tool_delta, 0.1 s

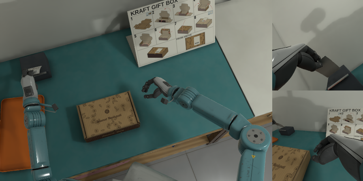R 43 1199 480, -66 74 -13, -18 1 98, 12, tips 15 33 124, 21 60 125, 4 61 125. L -453 1168 555, -25 58 78, 18 82 -55, 0, tips 16 -42 124, 23 -52 125, 4 -53 125. Base. Camera 1338, 0 93 38, 100 0 0

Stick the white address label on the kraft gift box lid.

R500500500t500500500i500500500m500500500 L500500500500500500500t502485494i498512495m500505497 B500500500
